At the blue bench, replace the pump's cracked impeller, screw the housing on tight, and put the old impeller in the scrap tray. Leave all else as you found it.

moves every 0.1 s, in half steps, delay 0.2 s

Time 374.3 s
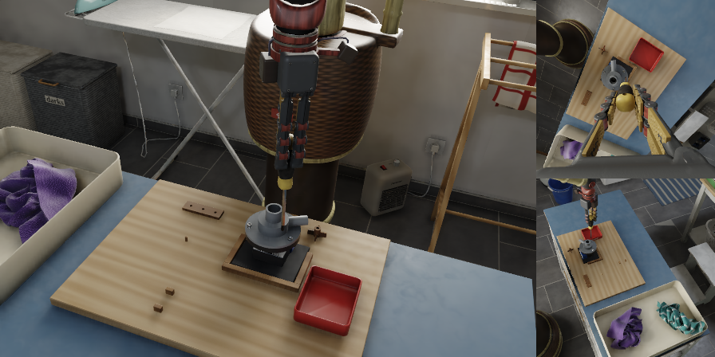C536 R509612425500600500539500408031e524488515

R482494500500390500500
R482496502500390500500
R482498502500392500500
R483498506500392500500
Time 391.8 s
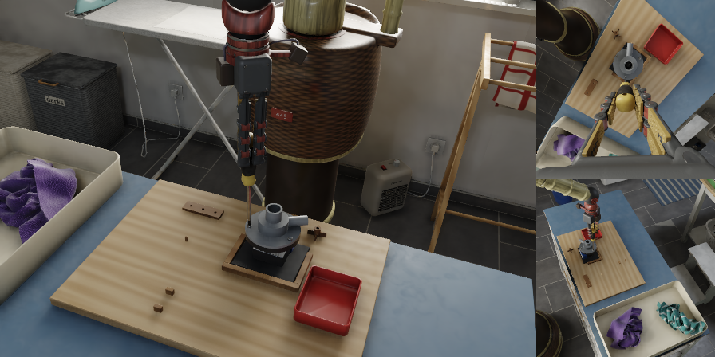C536 R494618437501600499506499400031e517487520

R505504509502622500500
R507504509500622500500
R503504506500620498500
R504504504500620498500
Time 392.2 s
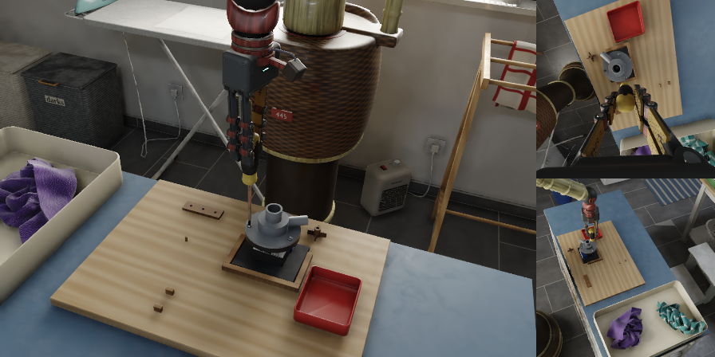C536 R496618437499600499426499433031e518487520

R502504502500612498500
R504504504498572500500
R500504504498528500500
R500504504
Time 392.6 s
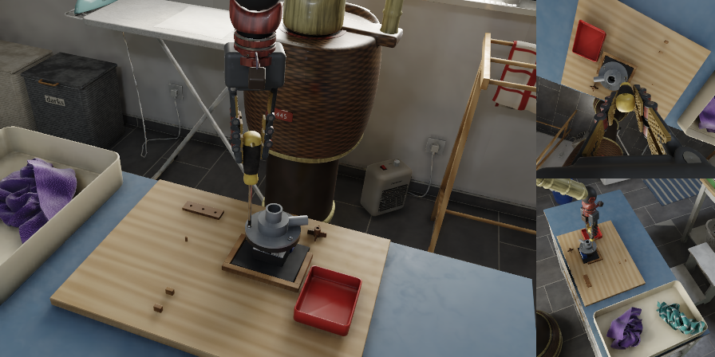C536 R496618438499600500400499502031e518487520

hold
R500502504
R498494504
R497484506498492500500
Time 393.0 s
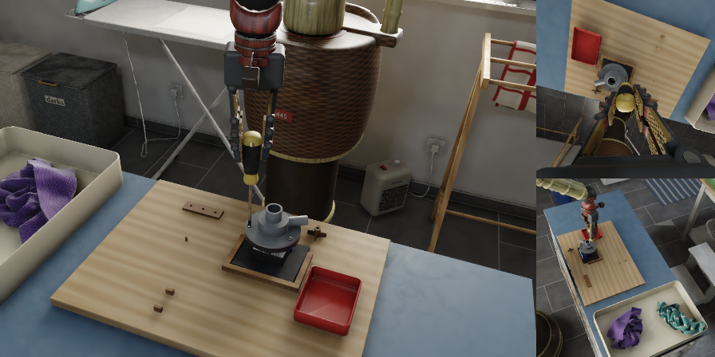C536 R496618437500600500400500503031e518487520

R496482502500450500500
R494488501500406500500
R496496502500384500500
R496496502500380500500
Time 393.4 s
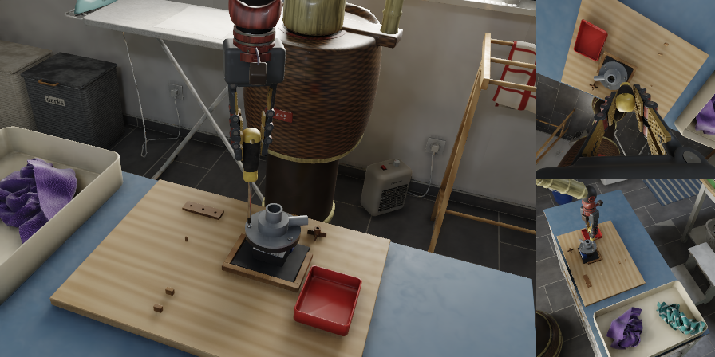C536 R496616437500600500406500467031e518486521

R496496502500382500500
R498496500500382500500
R500496500500380500500
R500496500500380500500
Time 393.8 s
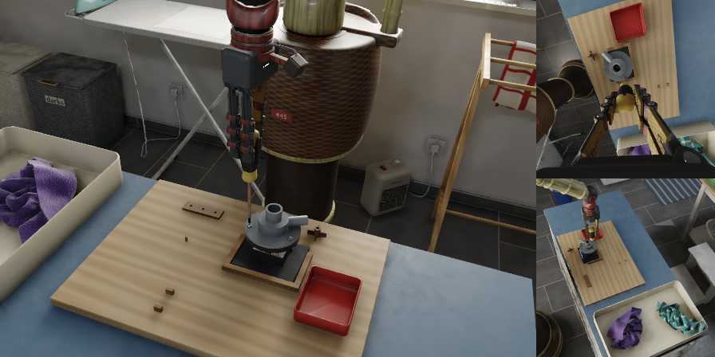C536 R495616437500600500466500406031e518486520

R500496500500380500500
R500496498500380500500
R502496498500380500500
R502496500500382500500
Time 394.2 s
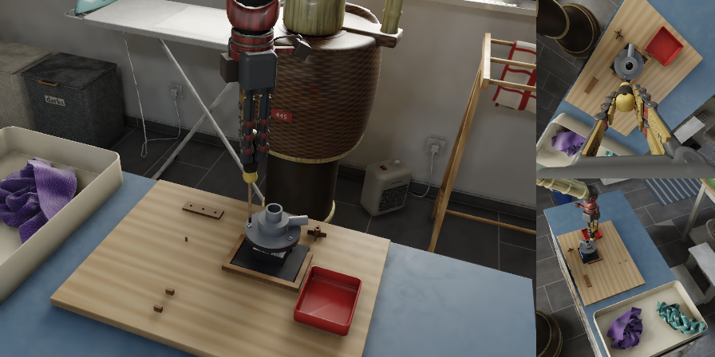C536 R495616436500600500562500422031e518487520

R502496500500382500500
R504496502500380500500
R504496502500380500500
R504494504500380500500
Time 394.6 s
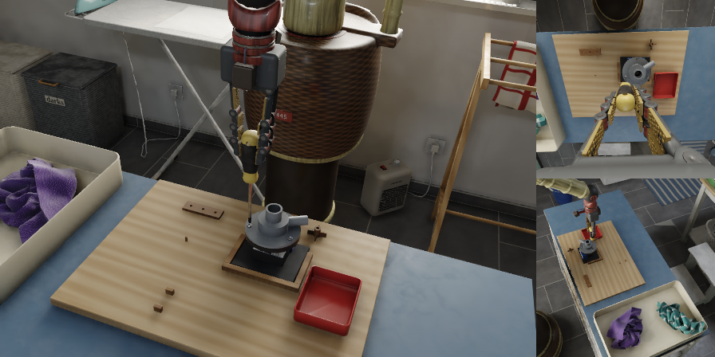C536 R496616435500600500599500488031e518487519

R504496504500380500500
R503496506500380500500
R503496506500380500500
R501496506500380500500
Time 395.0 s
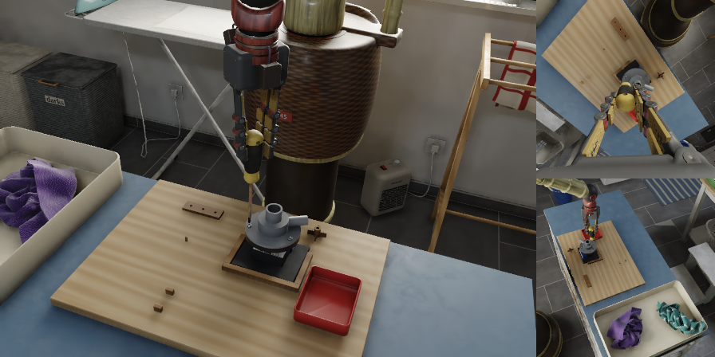C536 R497616436500600501571500570031e519487519

R501496508500380500500
R499496508500388500500
R499496506500430500500
hold
